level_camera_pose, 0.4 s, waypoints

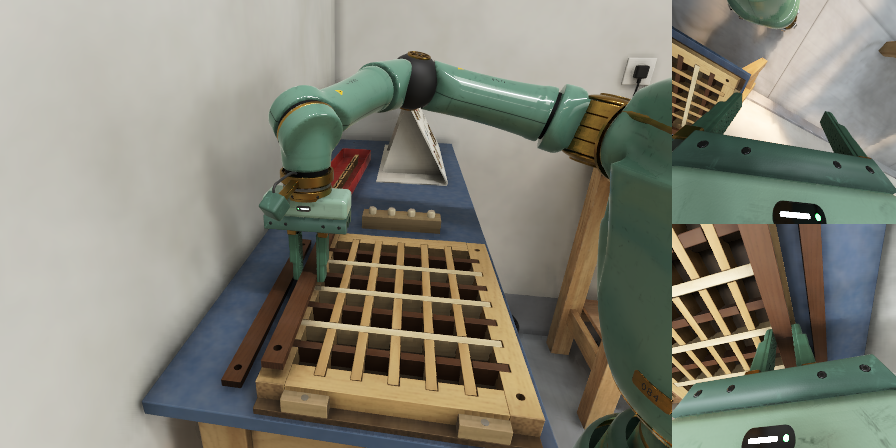R -37 309 510, 0 100 0, -99 0 17, 23. L 263 140 165, 0 100 0, 18 0 -98, 110. Base. Camera 361, 0 42 91, 100 0 0
R491577377500600500401500517023 L566535291500600500518500402110 B500500500

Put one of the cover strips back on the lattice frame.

R491578377500600500401500517000
